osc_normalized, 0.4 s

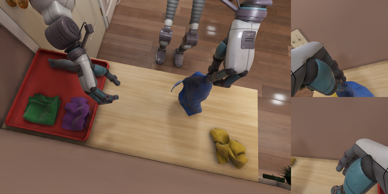R 788 -307 175, 2 69 -72, 100 1 4, 38, tips 21 29 153, 29 87 155, 6 87 155. L 752 11 319, 15 -10 -98, -97 -23 -12, 0, tips 21 -47 155, 31 -62 155, 10 -61 155. Base. Camera 980 -177 765, -29 -1 -96, -14 99 3

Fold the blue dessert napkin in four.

[-0.036, 0.141, -0.023, 0.127, -0.040, 0.003, 0.35, 0.000, 0.000, 0.000, 0.000, 0.000, 0.000, 0.000, 0.000, 0.000, 0.062, -0.201, 0.076, -0.032, -0.035, 0.145, 1.00, 0.000, 0.000, 0.000, 0.000, 0.000, 0.000, 0.000, 0.000, 0.000, 0.000, 0.000, 0.000]
